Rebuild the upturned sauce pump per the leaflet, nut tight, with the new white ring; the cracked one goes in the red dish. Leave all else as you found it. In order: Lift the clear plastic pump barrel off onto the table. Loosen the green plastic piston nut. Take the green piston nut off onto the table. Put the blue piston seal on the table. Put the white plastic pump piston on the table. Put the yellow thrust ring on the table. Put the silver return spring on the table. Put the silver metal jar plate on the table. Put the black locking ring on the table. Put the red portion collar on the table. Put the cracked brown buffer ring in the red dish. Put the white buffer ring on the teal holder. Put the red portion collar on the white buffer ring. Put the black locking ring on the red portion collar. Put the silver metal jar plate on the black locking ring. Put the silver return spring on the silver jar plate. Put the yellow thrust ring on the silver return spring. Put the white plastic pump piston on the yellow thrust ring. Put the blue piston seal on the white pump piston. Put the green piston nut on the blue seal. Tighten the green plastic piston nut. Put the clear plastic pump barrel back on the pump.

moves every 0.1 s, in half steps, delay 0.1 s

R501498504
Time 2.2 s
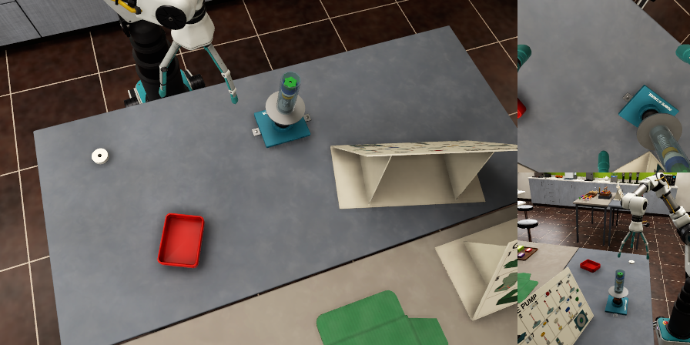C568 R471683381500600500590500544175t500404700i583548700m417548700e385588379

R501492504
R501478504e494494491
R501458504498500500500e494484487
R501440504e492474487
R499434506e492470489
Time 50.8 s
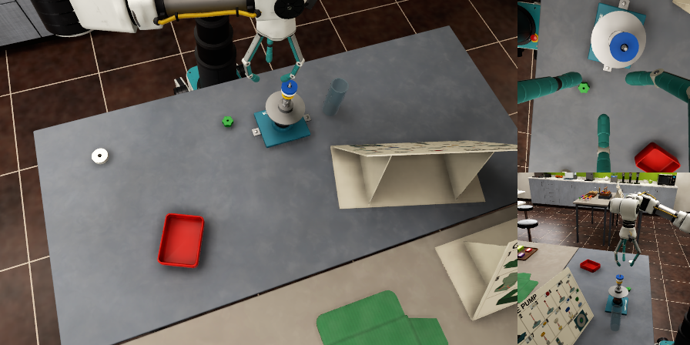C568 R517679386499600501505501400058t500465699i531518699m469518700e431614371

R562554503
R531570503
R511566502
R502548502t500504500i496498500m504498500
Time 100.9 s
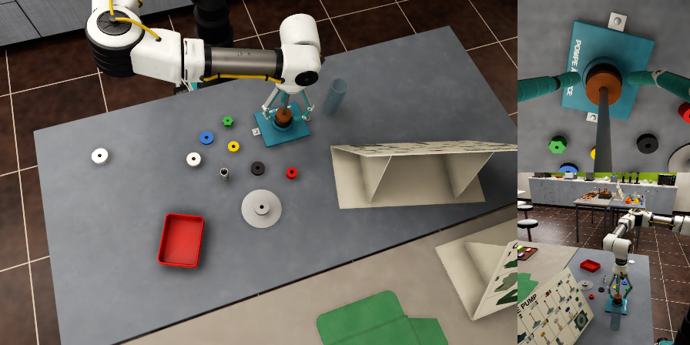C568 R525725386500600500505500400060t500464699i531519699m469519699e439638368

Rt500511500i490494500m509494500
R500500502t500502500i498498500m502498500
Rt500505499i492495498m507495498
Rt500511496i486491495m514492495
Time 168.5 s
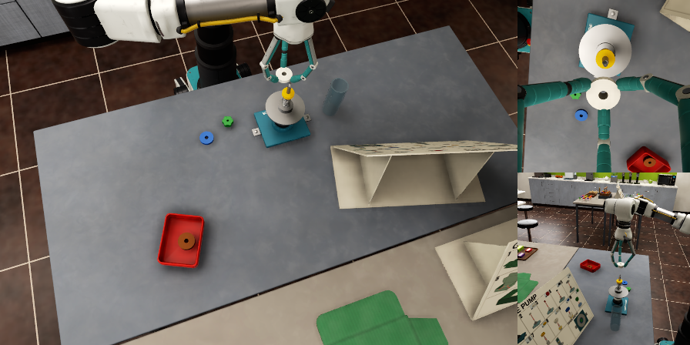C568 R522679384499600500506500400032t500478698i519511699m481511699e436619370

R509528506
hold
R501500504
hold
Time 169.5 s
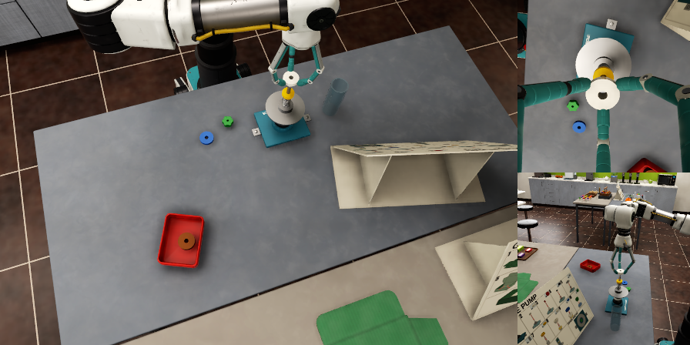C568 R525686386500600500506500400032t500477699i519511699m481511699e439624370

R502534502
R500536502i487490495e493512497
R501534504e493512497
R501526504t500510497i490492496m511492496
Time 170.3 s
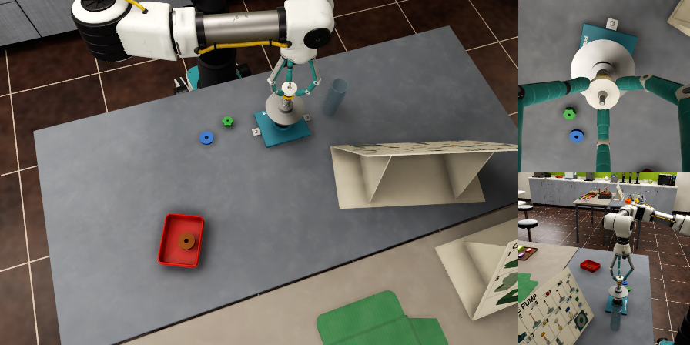C568 R525695386500600500506500400034t500476699i520511699m480511699e439627369

Rt500498500i502501500m498501500
Rt500494500i505503500m495503500
Rt500492500i508505500m492505500
Rt500493500i507504500
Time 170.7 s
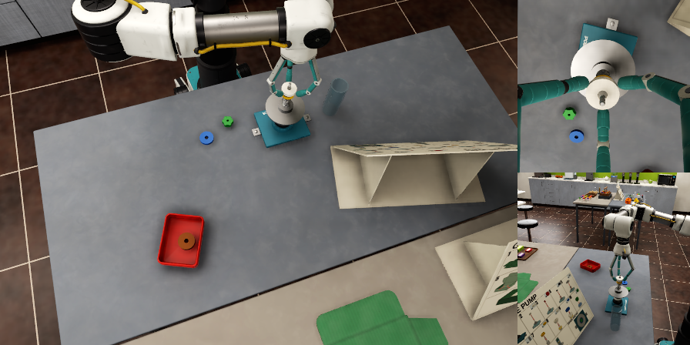C568 R525696386500600500506500400041t500472699i523513699m477513699e438627369

hold
R500492502
R500468502t500499501
R500440502i501500501
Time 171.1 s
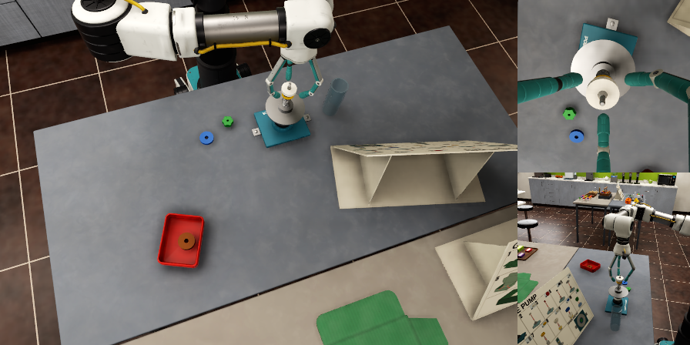C568 R525695386500600500506500400056t500466699i529517699m470517699e438627369

R496414503
R482408501m499501501
R454426492
R424454485m499501500
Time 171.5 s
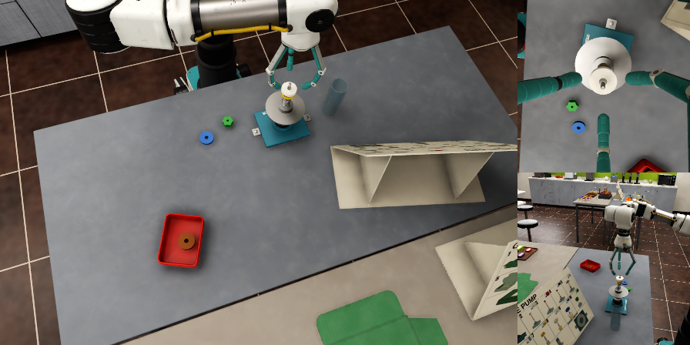C568 R524682386500600500505500400058t500465700i531517700m469518700e436620370

R395478478
R378494475
R371508472e367514505
R371522472
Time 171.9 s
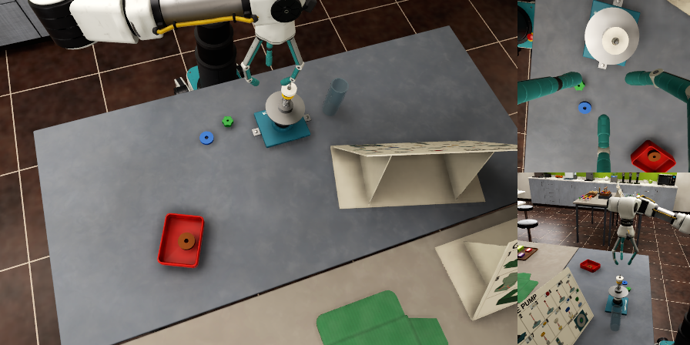C568 R509678382500600500505500400058t500465700i531517700m469518699e422621369

R376538475
R384554476
R395574480
R409590481
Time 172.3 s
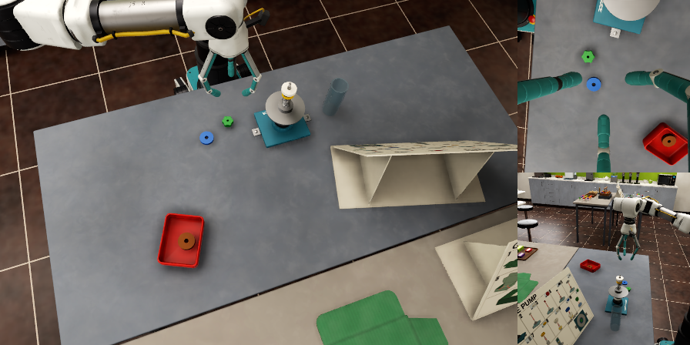C568 R487684377501600500506500400058t500465700i530517700m469518699e399625372

R429606486
R445618489e435552524
R464626494e454548518
R477630498e470548513
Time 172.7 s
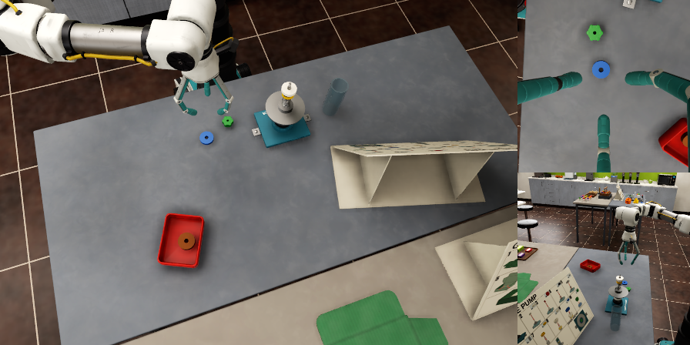C568 R473701373500600500506500400058t500465700i530517700m469518699e385635376

R488632502e483548507
R494626503
R498606502
R500578502
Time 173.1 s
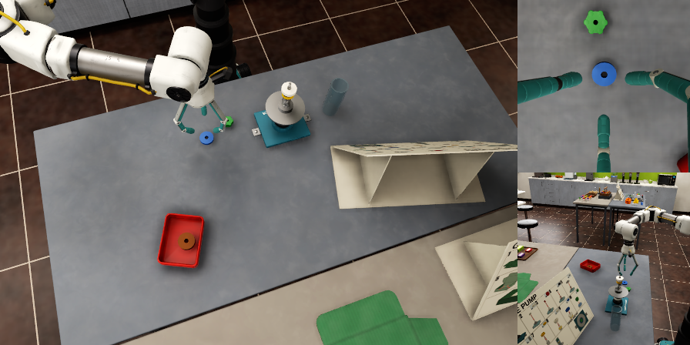C568 R470724373500600501505501400058t500465700i530517700m469518699e382643377

R501544504
R501518504
hold
hold
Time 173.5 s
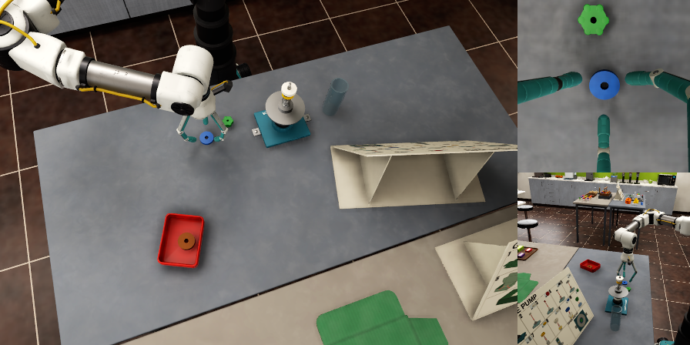C568 R470735373500600501505501400058t500465700i530517700m469518699e383647377

hold
R502512502
R502526502
R500534502
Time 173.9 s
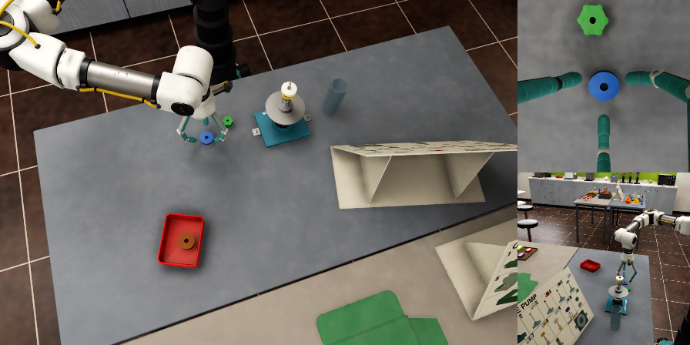C568 R470736373500600500505500400058t500465700i530517700m469518699e383647377

R500528502t500503500i497498500m502499500
R500518502t500509500i492496500m507496500
Rt500513500i489494500m510494500
Rt500513500i489494500m510494500
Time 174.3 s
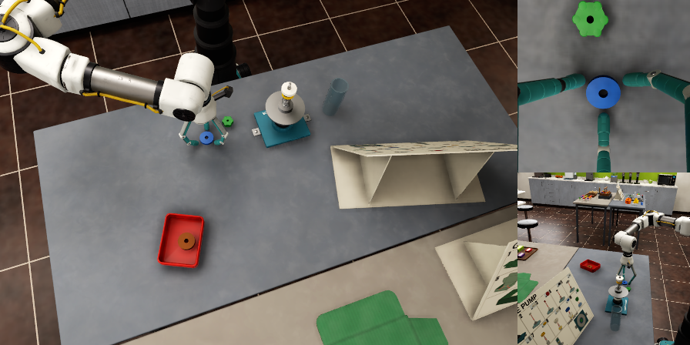C568 R470740373500600500506500400048t500471700i527515700m473516699e383649377

Rt500506500i495497500m509495500
Rt500502499i498499499m502499499
R498504502t500507497i491495497m508495497
Rt500512496i484491495m514492495
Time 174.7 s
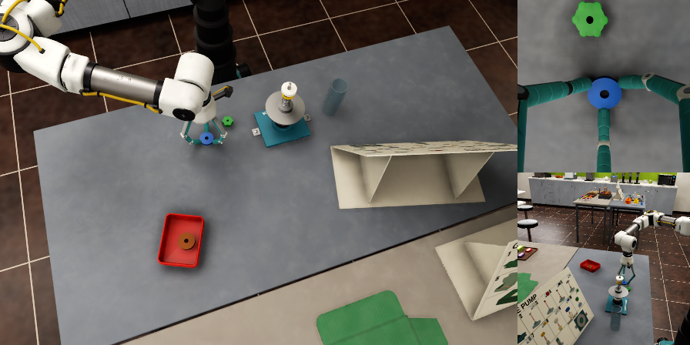C568 R470740373500600500506500400036t500478700i522513700m478513699e383649377

Rt500515495i481489494m518489494
R499488504t500514496i482490494
R499462504t500513496
R501424504
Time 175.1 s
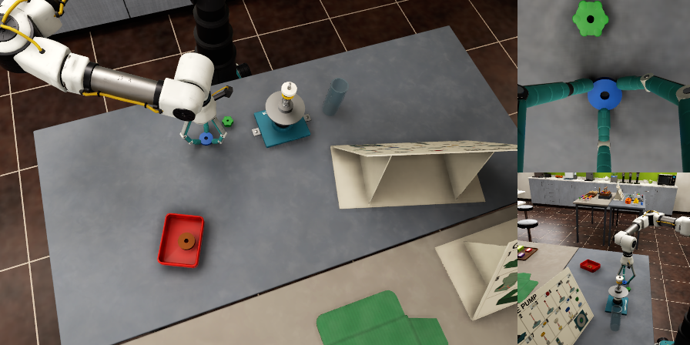C568 R470739373500600500505500400033t500480699i520512699m479513699e383649377

R503388504
R503366504e490448504
R507358503e496444501
R515358505e508446497
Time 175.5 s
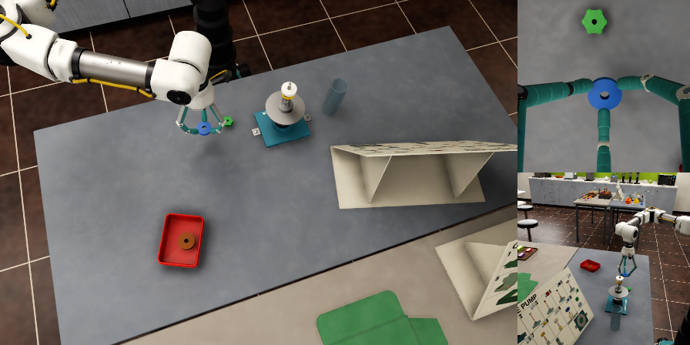C568 R470721373500600500505500400033t500480699i520512699m479513699e382644377

R526360510e521446492
R543364513
R560372518
R581388522
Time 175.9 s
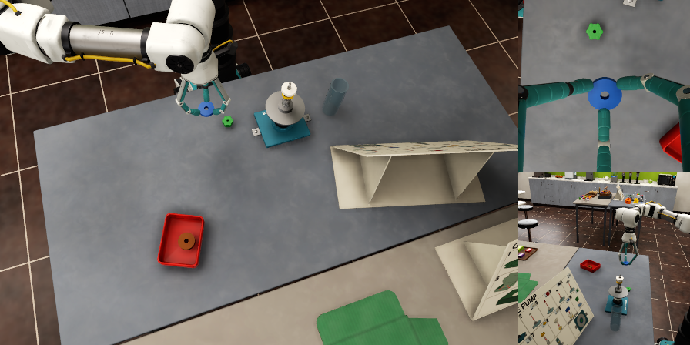C568 R475698374500600500506500400033t500480699i520512699m479513699e385634376

R600404527t500512497i482492495
R615424531e616454476
R626444535e624460480
R632464536e627470486
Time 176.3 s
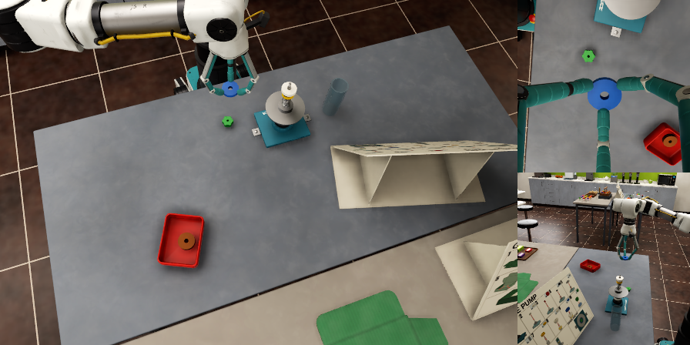C568 R492682378500600500506500400033t500479699i520513699m478512699e402625371

R636480537e633478493
R632494536
R622504533
R596520526i484490494m519491494
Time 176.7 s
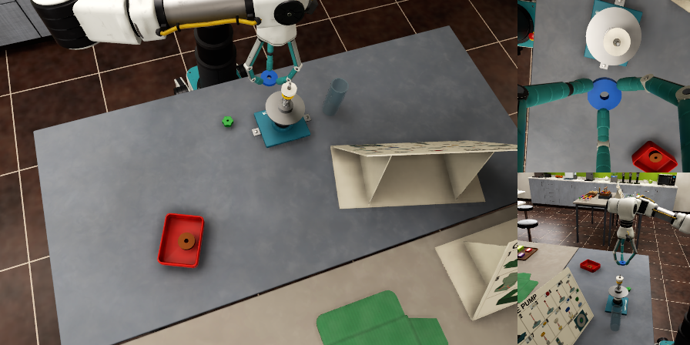C568 R515679384499600501506501400033t500479699i519513699m478512699e426620369

R562538518
R530540511
R511528504
Ri483492495m519489494
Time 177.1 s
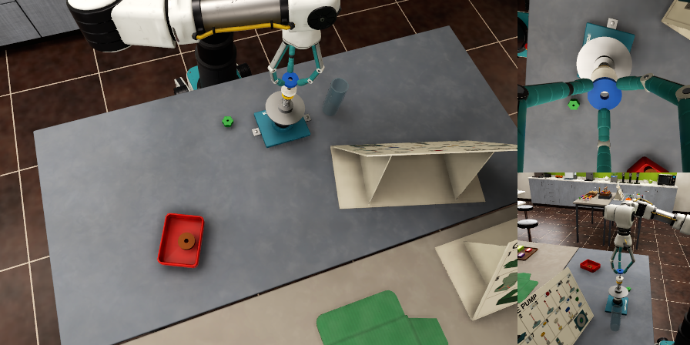C568 R525685386499600500505501400033t500479699i520512699m479513699e439622370

hold
hold
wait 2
R501506506
R503514508
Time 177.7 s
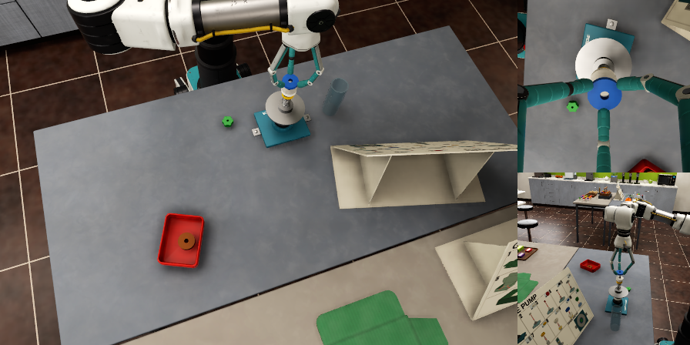C568 R525686386500600500506500400033t500480699i520512699m478512699e439623370

R503522508
R503524506
R501526504
R501524504t500509498i487493496m514492496
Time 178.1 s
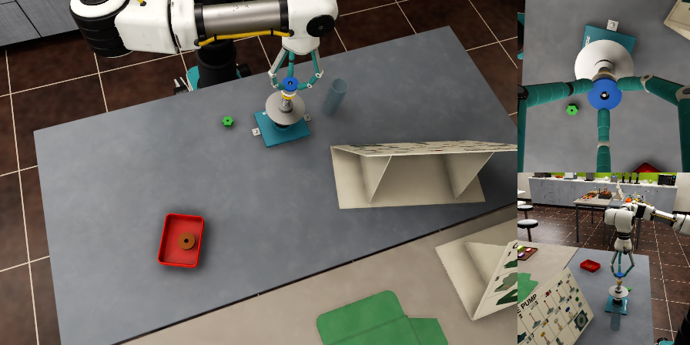C568 R526690387500600500505500400033t500480699i520512699m478512699e439625369

R500516502t500503499i496498499m505497499
Rt500499500i501500500m500501500
R500502502t500499500i501501500m499501500
Rt500498500i501501500m499501500
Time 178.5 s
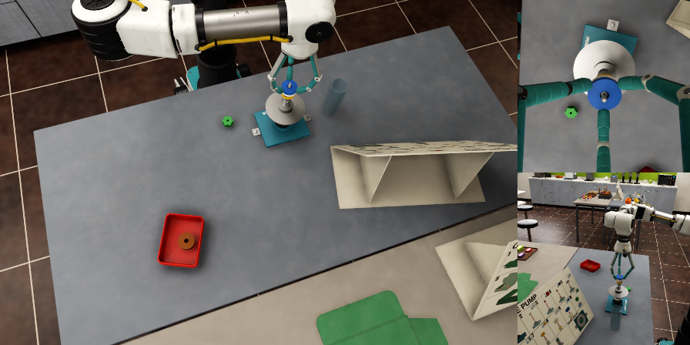C568 R526693387500600500505500400036t500478699i521513699m477513700e439626369

Rt500498500i502501500m498501500
Rt500493500i505502500m496502500
Rt500489500i508504500m492505500
Rm494503500
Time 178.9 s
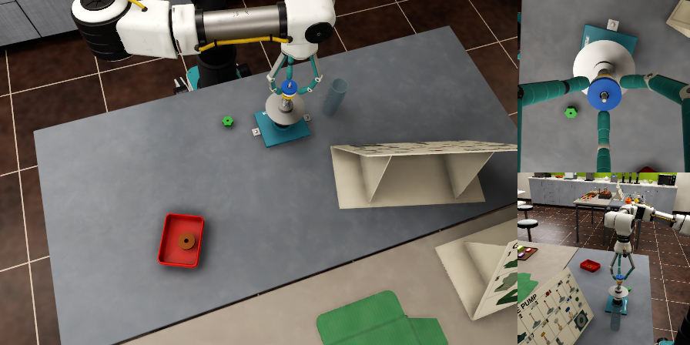C568 R525693387500600500506500400045t500472699i525515700m474515700e439626369

Rt500495500i504502500
R503494504
R503476504
R501452504
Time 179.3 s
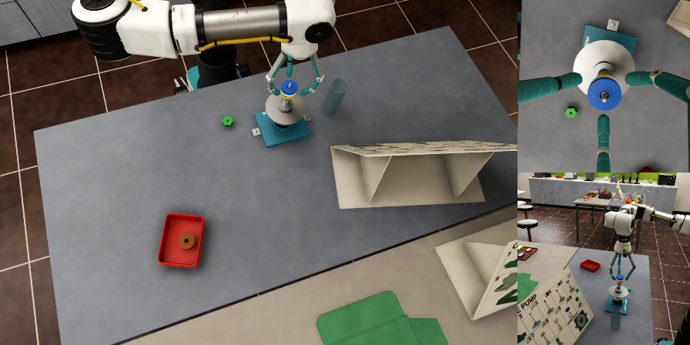C568 R526693387500600500505500400058t500465699i530518700m469518700e439626369

R494430503
R482420503t500501501i498499500m502499500
R456434502t500502500i496498499m504498499e456466502
R427456503t500507499i490494498m510494498
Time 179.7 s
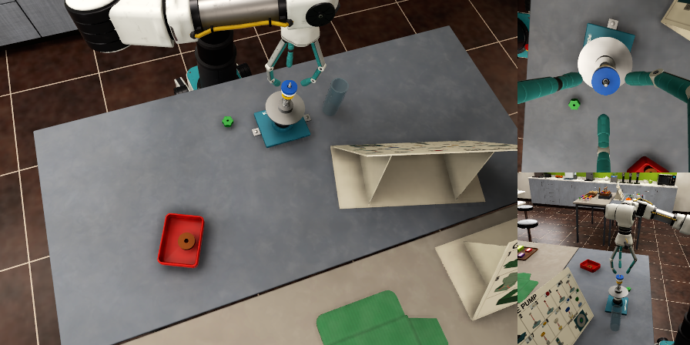C568 R523680387500600500505500400054t500466700i529517699m471517699e436620370

R399482502t500501500i499499500m501500500
R383498502i502501501m498501501
R380522501t500498501
R387544502
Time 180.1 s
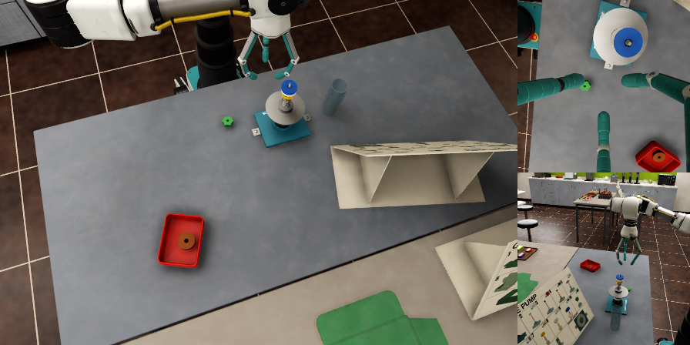C568 R507678386501600500506500400051t500468700i527515699m473516699e423620369

R403570503
R421590502
R441608502e430554508
R458618503e446554507
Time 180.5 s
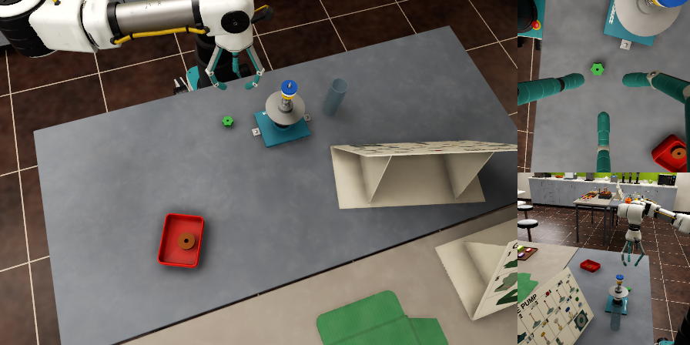C568 R489694386500600500505500400051t500468700i527516699m472516699e402629370

R472622505e458554505
R483624505
R488626502
R494624503
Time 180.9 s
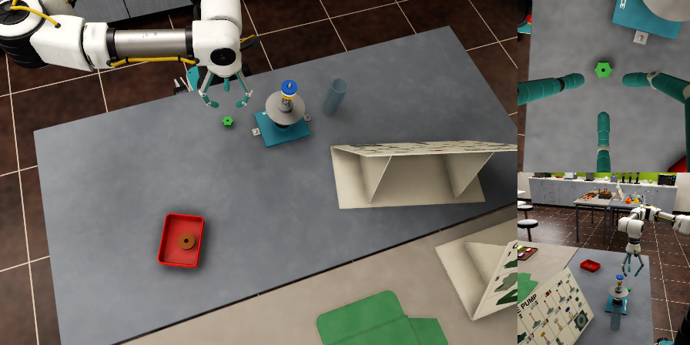C568 R485715386500600501505501400051t500468700i527516700m472516699e398639371

R498606502
R501582504
R503550504
hold
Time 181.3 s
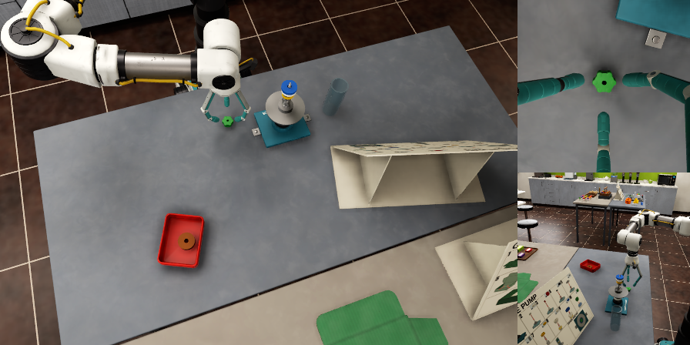C568 R485730386500600501506501400051t500468700i527516700m472516699e398646371

hold
hold
hold
R500514502
R500530502
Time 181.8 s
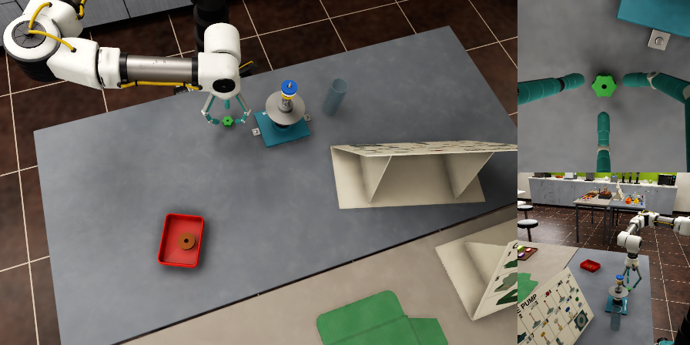C568 R485732386500600500505500400051t500468700i527516700m472516699e398647371

R500538502
R502532502t500504500i498499500m502499500
R502520502t500509500i493496500m507496500
Rt500513500i490494500m510494500
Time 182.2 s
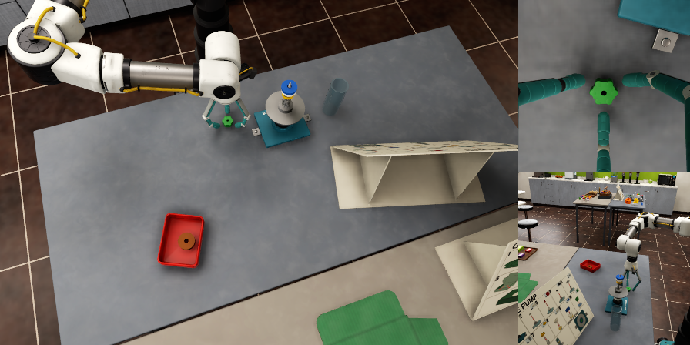C568 R485738386500600500505500400048t500470700i526515699m473515699e399650371

R500502502t500513500i490494500m510494500
Rt500506500i491495500m510494500
Ri495498500m504498500
Rt500505498i495497498m504498498
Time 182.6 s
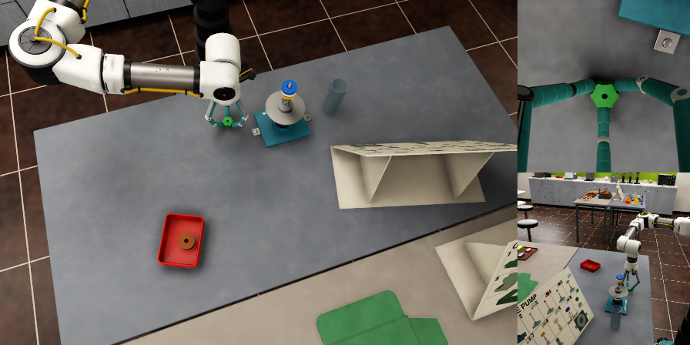C568 R485739386500600500505500400025t500482700i516510700m483509700e399651371

Rt500512496i490494495m510494495
Rt500516494i484490493m516490493
R500490502i484489493m516489493e496490501
R501478504m516489494
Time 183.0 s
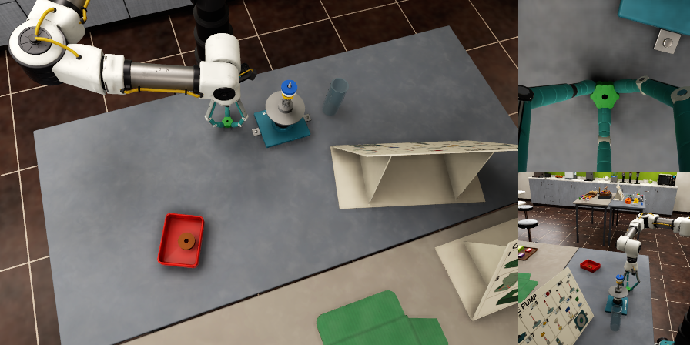C568 R485739386500600500505500400022t500484699i515510699m484510699e399651371

R503458504i485488494
R501440504t500514496
R502422502500492500500
R502412502500478500500
